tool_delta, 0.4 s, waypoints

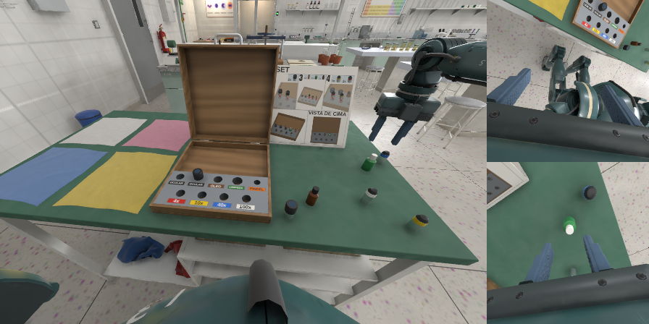R 419 257 415, 1 100 0, 93 -1 -37, 48. L -347 6 103, 32 94 12, 94 -33 7, 110. Base. Head 6 40. Camera 1181, 0 64 77, 100 0 0

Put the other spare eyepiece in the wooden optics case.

R500500500 L516466525473499493500 B500500500
